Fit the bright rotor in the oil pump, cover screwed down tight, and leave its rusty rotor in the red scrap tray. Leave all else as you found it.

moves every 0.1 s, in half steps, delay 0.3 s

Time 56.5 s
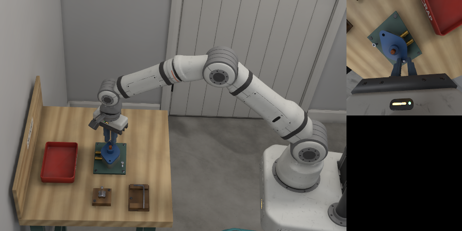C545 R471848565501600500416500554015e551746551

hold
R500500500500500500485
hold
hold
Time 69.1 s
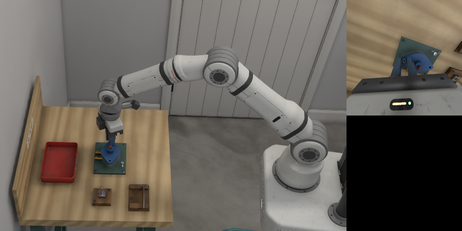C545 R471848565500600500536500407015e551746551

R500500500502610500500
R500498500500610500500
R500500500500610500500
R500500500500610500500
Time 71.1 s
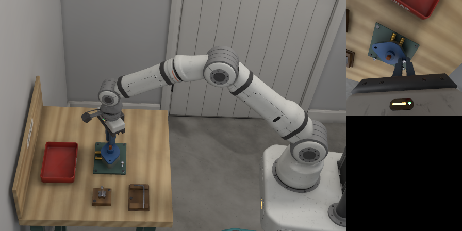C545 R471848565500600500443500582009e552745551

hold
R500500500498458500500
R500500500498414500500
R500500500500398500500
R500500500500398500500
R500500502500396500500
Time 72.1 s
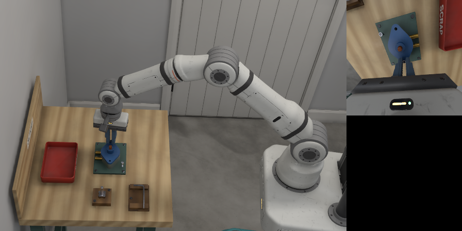C545 R471848565500600500400500499008e552745551

R498500502500398500500
R496500500500396500500
R496500500500396500500
R496500500498396502500
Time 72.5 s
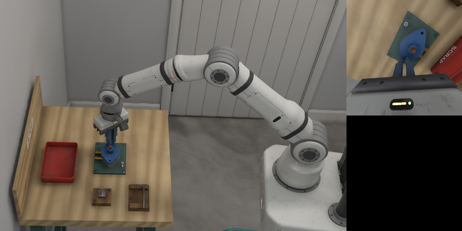C545 R471848565500600500428500431008e552745551

R496500500498396502500
R496500500500396502500
R496500500500396502500
R496500498500398500500
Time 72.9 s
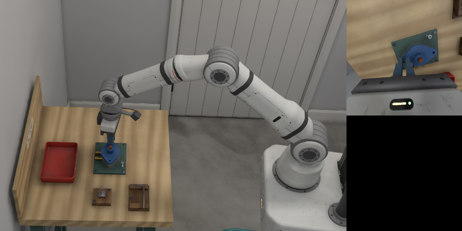C545 R471848565501600500496500400008e552745551

R496500498500398500500
R496500498498396500500
R496500498498396502500
R496500498498400502500
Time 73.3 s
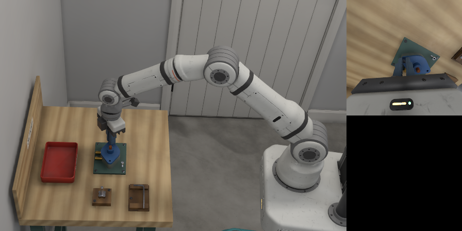C545 R471847565501600501565500424008e552745551

R498500498498404500500
R498498498500404500500
R498498498500404502500
R498498498498406502500
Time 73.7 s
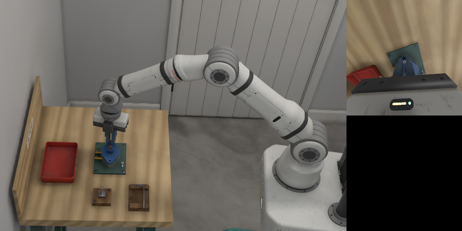C545 R471847565501600500600499498008e551746551

R500498498498412500500
R500496498500444500500
R500494498
hold
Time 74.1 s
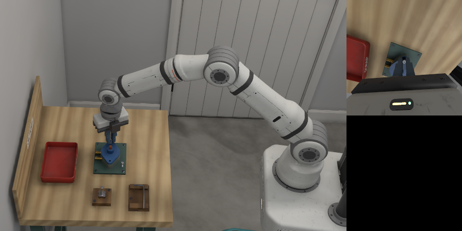C545 R471847565500600500583500555008e552745551

R500498500500500500500
hold
hold
R500488500
R502476500500506500500
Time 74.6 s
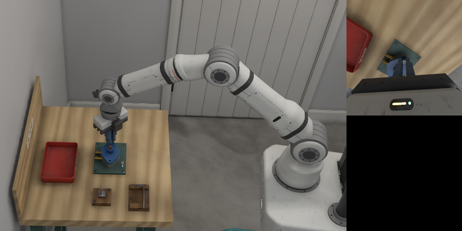C545 R471847565500600500573500569008e552745551

R514472499500522500500
R528480500500542500500
R542490500500564500500
R546498501500576500500
R538512500500572500500
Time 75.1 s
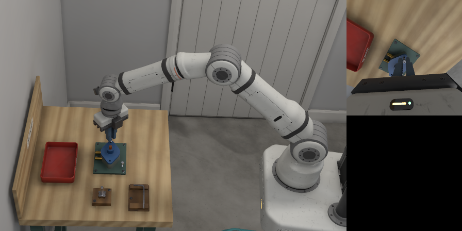C545 R472843565500600500577500563008e554743551

R522526501500558500500
R510540501500536498500
R504544500500518500500
R502536500
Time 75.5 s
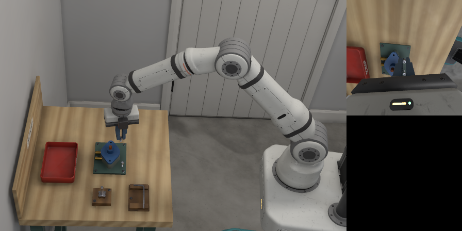C545 R481843565500600500598500518008e559737551

R500522500500502500500
R500510500
R500502500500500500510
R500500500500500500507
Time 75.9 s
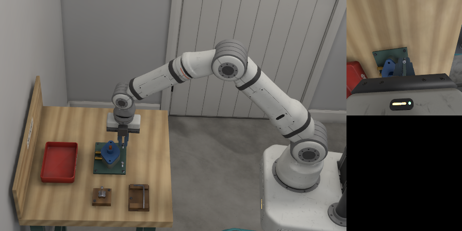C545 R482851565500600500600500501008e557739551

hold
hold
hold
hold
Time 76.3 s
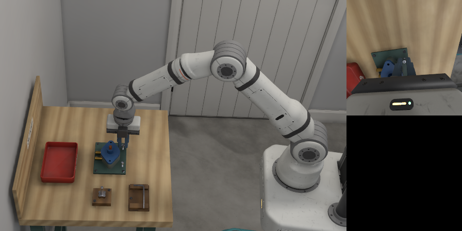C545 R482852565500600500600500500016e556740551

R500484500
R500468500500502500521
R500450500500520500500
R498442498500542500500
R491454489500564500500
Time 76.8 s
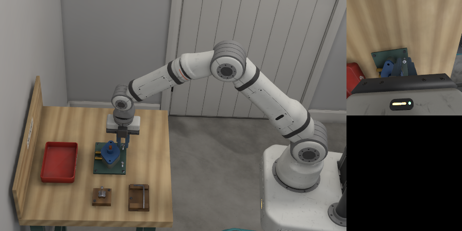C545 R482851565500600500600500500015e556740551

R483472481500580500500
R477488475500588500500
R475496475500590500500
R475498475500590500500
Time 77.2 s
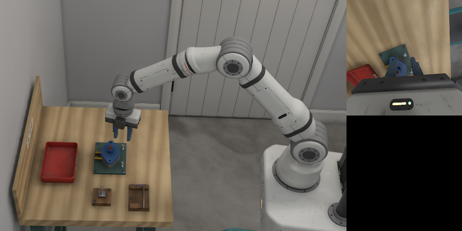C545 R481841564500600500596500472036e560736550

R475502475500588500500
R477512475500586500500
R481522477500578500500
R489532485500552500500
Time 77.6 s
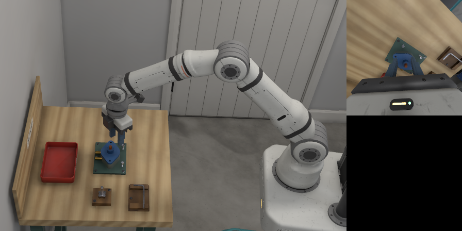C545 R476839559500600500559500420036e557738548

R496536496500526500500
R500530500500510500500
R500520500500504500464
R500508500
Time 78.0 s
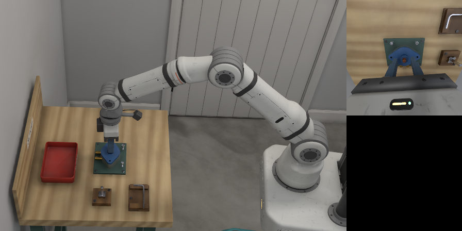C545 R472844554500600500510500401036e553742546

hold
hold
hold
hold
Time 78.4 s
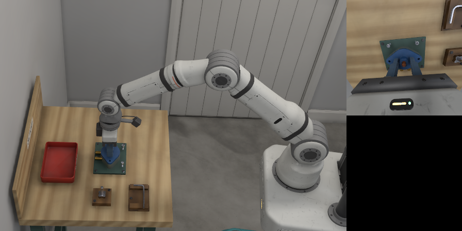C545 R472848554500600500505500400027e552744546

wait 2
R500482500
R500464500
R502444500
R508436500
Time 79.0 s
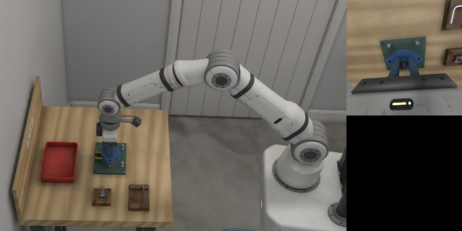C545 R472848554501600500505500400023e552744546

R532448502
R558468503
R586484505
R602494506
